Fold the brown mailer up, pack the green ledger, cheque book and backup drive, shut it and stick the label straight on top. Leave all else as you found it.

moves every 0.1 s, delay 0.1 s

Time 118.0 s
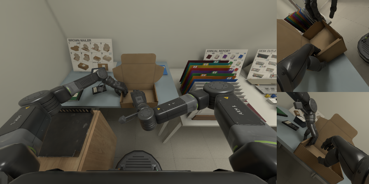C549 R496617334487585551478447582036t515523624i521573625m504575625r488576622l473578609e581574309 L469639362507600500400507500005t515462623i521442625m504442624r488442621l473441609e404578300 E500549

R550515498517505504500t500501500i500499500r500498500l500498500e537513477 Li500506498m500505498
R546516499516505503500t500507499i500496500m500499500e533512478 Lt500492497
R535516505510503502500t500499500i500499500m500498500e524506483
R522515512e515500490 L500501500
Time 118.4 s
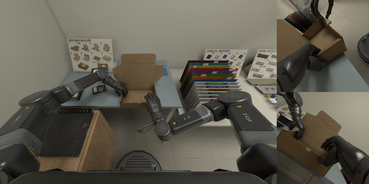C549 R516623335487571570487429569034t515524624i521572625m504574625r488574622l473576609e597578300 L469639362507600500400507500005t515462623i521442625m504442624r488441621l473441609e404578300 E500549

R509509519e506495498 L499501510m501504498
R502502523i500501500e500494502 L499501520
R499499525e497494504 L499501526
R498499525500501500500e496495505 L499500527500501500500
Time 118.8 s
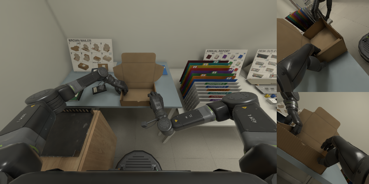C549 R520627344487570571487428568037t515520624i521573625m504573625r488573622l473575609e601577299 L469640367507600500400507500005t515462623i521442625m505442624r488441621l473441609e408578302 E500549

R498499525e495496505 L499500527
R499498522e496494505 L500500524
R500498513 L500500514
R500499504 L500500505
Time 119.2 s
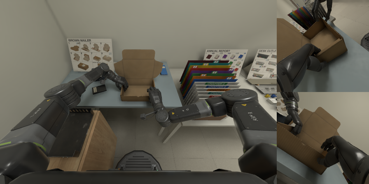C549 R519627354487569571488428568038t515520624i521573625m504573625r488573622l473575609e599575300 L468639377507600499400507501005t515462623i521442625m505442624r488441621l473441609e422577308 E500549

hold
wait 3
R499499499
hold
hold
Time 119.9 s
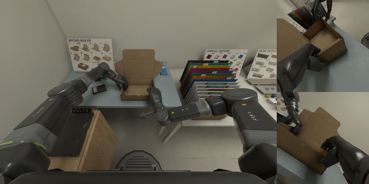C549 R519627354487569571488428568038t515520624i521573625m504573625r488573622l473575609e599575301 L468639378507600500400507501005t515462623i521442625m505442624r488441621l473441609e424576309 E500549

hold
B504500500
B514500500
R499500501 B527500500
L500501503500500500500 B538500499
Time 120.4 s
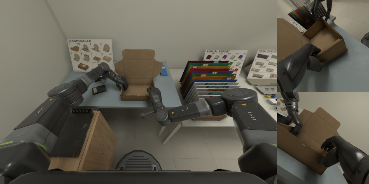C549 R519626355487569571488428568038t515520624i521573625m504573625r488573622l473575609e599575302 L468639379507600500400507501005t515462623i521442625m505442624r488441621l473441609e425577311 E500549

B544500499
B544500499
B538500499
B527500499
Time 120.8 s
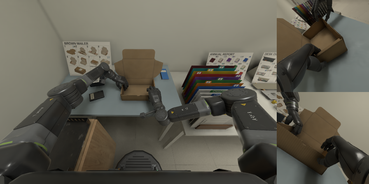C549 R519627354487570571488428568038t515520624i521573625m504573625r488573622l473575609e598575303 L468639378507600500400507501005t515462623i521442625m505442624r488441621l473441609e424576311 E500549

B512500500
hold
hold
hold
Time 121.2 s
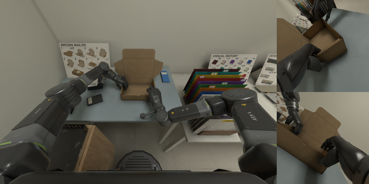C549 R519627353487570571488428568038t515520624i521573625m504573625r488573622l473575609e599575299 L468639377507600500400507501005t515462623i521442625m505442624r488441621l473441609e423576307 E500549

hold
hold
hold
L500500499
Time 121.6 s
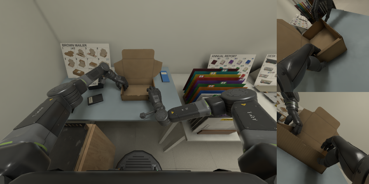C549 R519627354487570571488428568038t515520624i521573625m504573625r488573622l473575609e598575301 L468639378507600500400507501005t516462623i521442625m505442624r488441621l473441609e424576309 E500549

hold
hold
hold
R502495498 L500499499t500496499i500503499m500503499
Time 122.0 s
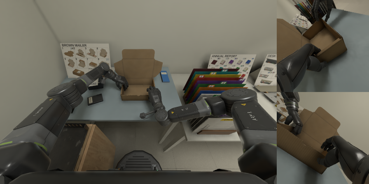C549 R519627354487569571488428568038t515520624i521573625m504573625r488573622l473575609e598575301 L468639378507600500400507501005t515462623i521442625m505442624r488441621l473441609e424576309 E500549

R504490496 Lt500499500i500501500m500501500
R505487495 Lt500501500i500499500m500499500r500499500l500499500
R505487496 L500496499
R505488496 L500477500500496502500i500499500
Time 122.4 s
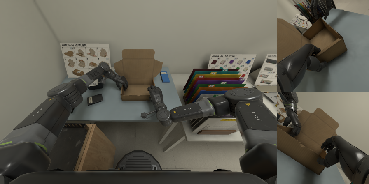C549 R521623353487569571488428568038t515520624i521573625m504573625r488573622l473575609e601573300 L468639378507600500400507501008t516464624i521441625m505441624r488440621l473441609e424576309 E500549

R505488496500499500500t500499500i500501500m500501500r500501500l500501500 L499456501500492504500i500501500
R506489496498499499500 L496447500500490505500t500505500i500495500m500495500r500495500l500494500
R506490497496499499500t500498500i500502500m500502500r500502500l500502500e509485498 L490453497500487504500t500504500i500497500m500497500r500497500l500494500
R507492498495498499500 L472470490501478502500t500510500i500491500m500491501r500491501l500493500e451482481
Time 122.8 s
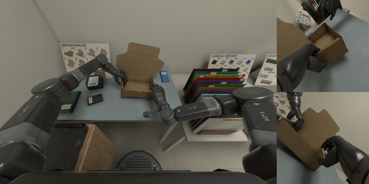C549 R523619351487571569487430570039t515519624i521574625m504574625r488574622l473576609e604570298 L467623379501600500401501490013t515466623i521439625m505439624r488437621l473437609e416570308 E500549

R507492498494498498500t500498500i500502500m500503500r500503500l500503500 L454486482501469499500t500504501i500497500m500497501r500497501e434488464
R507492498494498497500i500502500l500502500 L443494476501465498500t500508501i500493500m500492501r500492501l500492500e432492453
R506491498494498498500t500498500i500502500m500502500r500502500l500502500 L442494475502465498500t500503500i500497500m499497500r500497500l500496500e441490450
R507493499493498498500t500498500i500502500m500502500r500502500l500502500 L444495475502465498500t500508500i500492500m499492500r500492500l500492500e451487451
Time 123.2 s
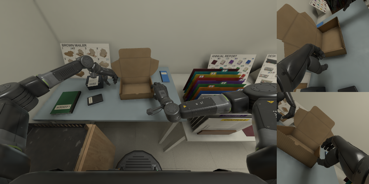C549 R526616351487577563483436575044t515518624i521576625m504577626r488577622l473579609e608563296 L448617372500600503415502448028t515474624i521432625m505431625r488430622l473429609e392564295 E500549

R508494499492498497500t500498500i500502500l500502500 L447494476501465498500t500502500i500498500m500498500r500498500l500499500
R509495499491498497500t500497500i500503500m500503500r500503500l500503500 L447495477501465498500t500506500i500494500m500494500r500494500l500494500
R508496499490498498500l500502500 L446495477501465498500t500503500i500498500m500498500r500498500l500498500
R508496499490497497500t500496500i500504500m500504500r500504500l500504500 L445495476501465499500t500508500i500492500m500492500r500492500l500493500
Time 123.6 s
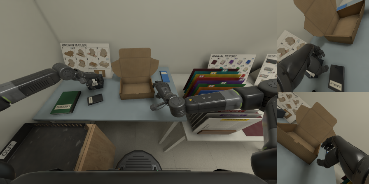C549 R529614351489584552478446582049t515515624i521579625m504579626r488580622l473582609e612557294 L425615362501600506451506413039t515480624i521426625m504426625r488425622l473423609e374559275 E500549

R508496499491497497500t500498500i500502500m500502500r500502500l500502500 L445494477501465499500t500503500i500498500m500498500r500498500l500498500
R508496500491498497500t500496500i500504500m500504500r500504500l500504500 L446494477502465499500t500507500i500494500m500493500r500493500l500494500
R508497500490498497500t500498500i500502500m500502500r500502500l500501500 L447495478502465499500t500502500i500498500m500498500r500498500l500498500
R508497500490497497500t500495500i500504500m500504500r500504500l501502500 L456498485500465499500t500507500i500493500m500493500r500493500l500493500
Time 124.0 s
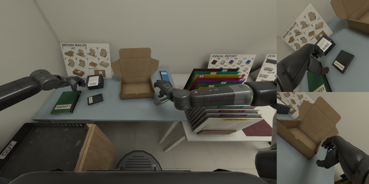C549 R532613350490591541474458587055t515512624i521582625m504582626r487582622l472585609e615550292 L404613354499600508493508401048t515485624i521422625m504421625r488420622l473419610e366556257 E500549

R508497499490497497500t500498500i500502500m500502500r500502500l500501500e501479497 L467503492499465498500t500502500i500498500m500498500r500498500l500498500
R509497500490497497500t501495500i500504500m500504500r500504500l501502500e498479498 L474505498499465498500t500507500i500493500m500493500r500494500l500494499
R509497501490497497500t501498500i500502500m500502500r500502500l500503500e498479498 L478507501498465499500t500502500i500498500m500498500r500498500l500499500
R508498500490497497500t500495500i500504500m500504500r500504500l500505499e498482498 L479508502498464499500t500507500i500493500m500493500r500493500l500494499
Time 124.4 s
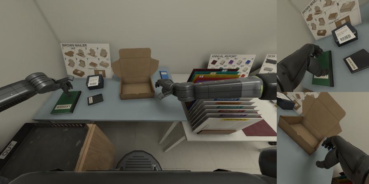C549 R536613350494596525468474591064t515507624i521586625m504586626r487587622l473588609e616542291 L387614349498600507549507413062t515491624i521415625m504414625r488413622l473412609e365556253 E500549

R508496500491498497500t500498500i500502500r500502500l499503499e499487498 L480507502498465499500t500502500i500498500m500498500r500498500l500499500
R508497499490498496500t500495500i500505500m500505500r500505500l500504499e499492499 L479507502498465498500t500507500i500493500m500493500r500493500l500495498
R508496500490497497500t500498500i500503500m500502500r500503500l500502499e499494499 L479506501498465498500t500502500i500498500m500498500r500498500l499497499
R507498499490497497500t500495500i500505500m500504500r500505500l500503499e498493500 L479507501498465499500t500507500i500493500m500493500r500493500l499494497
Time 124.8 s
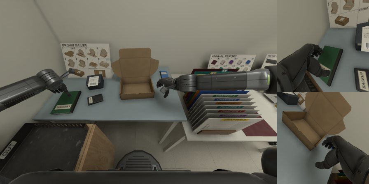C549 R539612350498599511463489592072t515503624i521590626m504591626r487591622l472593608e615537290 L377618350498600504586503448073t515497624i521409625m504408625r488408622l473408608e368559262 E500549

R508497499491497497500t500497500i500502500r500502500e498495500 L479507501499465499500t500503500i500498500m500498500r500498500l500498499
R508497500491497497500t500495500i500504500m501504500r500504500l499505498 L479507500499465499500t500508500i500493500m500493500r500493500l500495498
R507497499491498497500t500497500 L480506499498468499500t500510499i499493500m500489500r500492500l499491495e513504523
R504498499494499498500m500502500l500502499 L488503499499480499500t500515496i500485496m500484497r500485497l500488494e509500517
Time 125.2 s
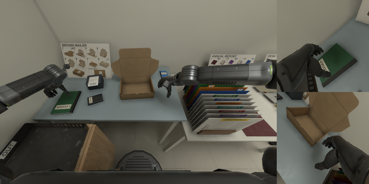C549 R542611349502600497459503591081t515498624i521595626m504594626r487595622l472595607e615534290 L368622350499600501600501497086t515504624i522403625m504403625r488402622l473405607e373561272 E500549

L496500499500492500500t500516493i500484493m500484494r500487495l500487492
R502499498 Lt500517491i500484491m500487492r500481489l500485490
Lt500517490i500482488m500484489r500482488l498485488
Lt498515489i500486489m500484488l497485486
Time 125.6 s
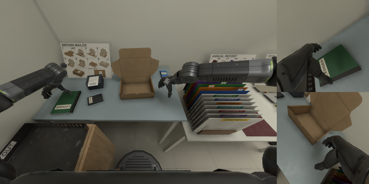C549 R543611349503600494459507591083t515497624i521596626m504596626r487596622l473595607e614532290 L365622350500600500600500510096t515523617i521384618m504384619r488382614l473390598e375561275 E500549

Lt500509492i500489491r500492493
Lr500495495
R501499500 L501498498t501502498r500497497l499496496
L501498498t501501498l499496496
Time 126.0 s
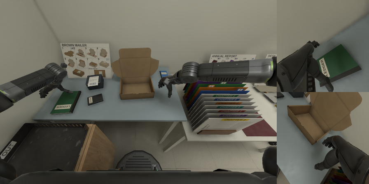C549 R543611349503600494459507591083t515497624i521596626m504596626r487596622l473595607e614532290 L366622350500600500600500509096t515535607i521371607m504370608r488370605l471379588e375561275 E500549

Ll499497496
hold
hold
L500513500
L500528501
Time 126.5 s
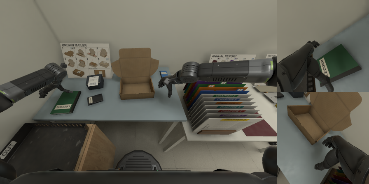C549 R543611349503600494459507591083t515497624i521596626m504596626r487596622l473595607e614532290 L366622350500600500600500509096t516536606i521371607m504369608r487369605l470377586e375561275 E500549

L500536501
R501499499 L500535501
L499528500
L500520500
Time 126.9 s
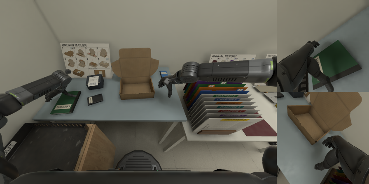C549 R543611349503600494459507591083t515497624i521596626m504596626r487596622l473595607e614532290 L365634351500600500600500509096t516536606i521371607m504369608r487369605l470377586e377567277 E500549

L500515499
L501512498
L501507499
hold
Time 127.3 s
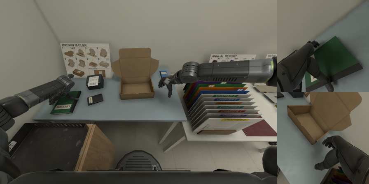C549 R543611349503600494459507591083t515497624i521596626m504596626r487596622l473595607e614532290 L365644351500600500600500509096t516536606i521371607m504369608r487369605l470377586e379570278 E500549

hold
Lt499498503i500502502m500503502r500502502l500501501
Li500501501m500501501r500503503
Lt500493505i500504502m500503501
Lt500499500i500501501m500501500r500503503l500500499
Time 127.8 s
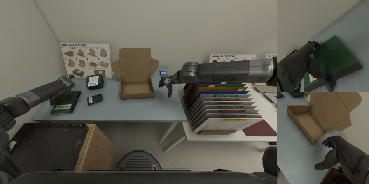C549 R543611349503600494459507591083t515497624i521596626m504596626r487596622l473595607e614532290 L365645351500600500600500509096t515535608i521372608m504371609r488371606l470379588e379570279 E500549

Lt500497502i500502502m500501501r500504504l501501501
Li500501501r500504503
Lt500497502i500502501m500501501r500503502
Lt500497502i500502501m500502501r500503502l500501500
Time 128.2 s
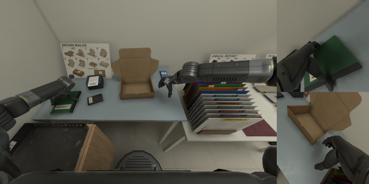C549 R543611349503600494459507591083t515497624i521596626m504596626r487596622l473595607e614532290 L365645351500600500600500509096t515533609i521374610m504372610r488376610l471381591e379570279 E500549

hold
Li500501501r500501501
Lr500502501
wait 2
Lt500497503m500501501
hold
Lt500496503i500501501l499498498
Li500502502m500501501
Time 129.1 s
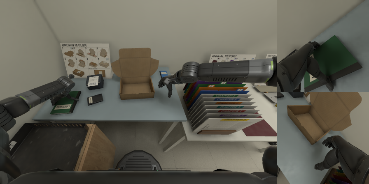C549 R543611349503600494459507591083t515497624i521596626m504596626r487596622l473595607e614532290 L365644351500600500600500509096t516532610i521376611m504375612r488377611l472385594e379570279 E500549

Lt500496503l499499499
L500496499t500495503
L500491499i500502501m500501501
L500485499t499495503i500503501l500499499
L501481499i500502501m500501501
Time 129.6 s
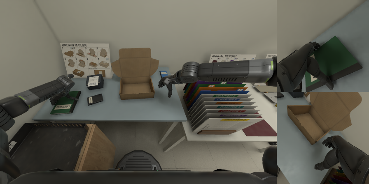C549 R543611349503600494459507591083t515497624i521596626m504596626r487596622l473595607e614532290 L365642351500600500600500509096t516529612i521377613m504376613r488378612l472386595e378570278 E500549

L501479499t500498502
L501480500t500498502i500501501m500501501r500501500e497490498
L501487499t500500501i500502502m500504503r500503503l499499499
Lt500498501i500503503m500504504
